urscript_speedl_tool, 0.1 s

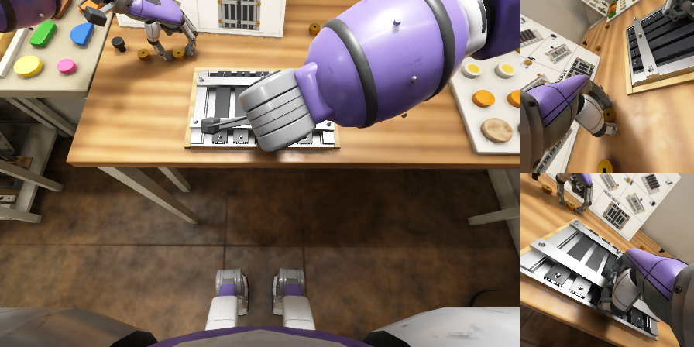R 7 412 262, 0 100 0, 3 0 100, 9, tips 19 30 107, 20 62 108, 6 45 63, -10 43 56. L -195 417 469, 0 100 1, -91 0 -40, 38, tips 15 -20 125, 24 -73 125, 6 -73 126, -10 -40 66. Base. Head 0 69. Camera 434, 0 93 36, 100 0 0

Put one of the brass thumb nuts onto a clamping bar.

speedl(in_tool([0.000, 0.000, 0.000, 0.00, 0.00, 0.00]), a=5) # right
rq_move(255) # right
set_thumb([0.000, 0.000, 0.000]) # right
set_index([0.000, 0.000, 0.000]) # right
set_middle([0.000, 0.000, 0.000]) # right
set_ring([0.000, 0.000, 0.000]) # right
speedl(in_tool([0.000, 0.000, 0.000, 0.00, 0.00, 0.00]), a=5) # left
rq_move(154) # left
set_thumb([0.000, 0.000, 0.000]) # left
set_index([0.000, 0.000, 0.000]) # left
set_middle([0.000, 0.000, 0.000]) # left
set_ring([0.000, 0.000, 0.000]) # left
set_base([0.000, 0.000, 0.00])
set_head([0.00, 0.00])
